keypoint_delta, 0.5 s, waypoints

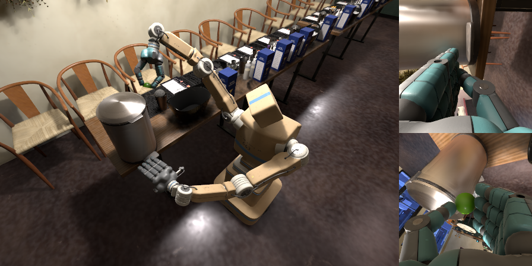R -287 584 898, -22 77 -60, 91 38 16, 36, tips 0 -33 180, 43 29 184, 14 29 184, -14 29 184, -43 29 184. L -277 902 552, -73 18 66, 13 98 -11, 0, tips 0 -13 181, 43 -24 197, 14 -25 197, -14 -25 197, -43 -24 197. Camera 964, -1 74 67, 100 1 0

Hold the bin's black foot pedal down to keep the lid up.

R501499499513507503487496499t500503500i500498499m500498499r500498499l500498499 L483534524499500499499500499t500471477i500510498m500509499r500509499l500510498
